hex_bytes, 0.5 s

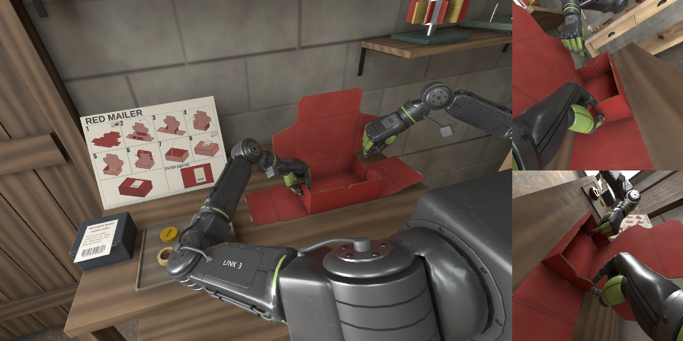R 322 434 670, -13 94 31, -98 -6 -20, 1, tips 14 35 123, 18 57 124, 7 46 63, -10 42 57, -22 41 52. L 102 497 585, 29 96 -3, -88 25 -41, 0, tips 16 -41 122, 18 -53 124, 7 -45 62, -10 -43 56, -22 -42 50. Base. Camera 1379, -4 57 82, 100 8 0

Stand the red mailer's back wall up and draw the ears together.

86E484727558A65A5AFFF80781C8077F17F78158017EE8678007E68508097E485D8047FA800800800800FFF800800800800800800800800800800800800800800800800800800
